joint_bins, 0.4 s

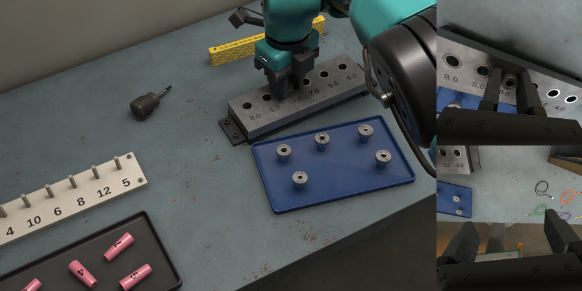R joints -10 31 92 -22 63 21, 644 -254 258, 0 0 -100, 0 -100 0, 94. L joints -22 68 61 -22 60 34, 767 -18 50, 0 0 -100, 0 -100 0, 25. Camera 261 460 747, 53 -34 -78, -61 -79 -7

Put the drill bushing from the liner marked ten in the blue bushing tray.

128 128 128 128 128 128 255 128 127 128 128 129 128 0
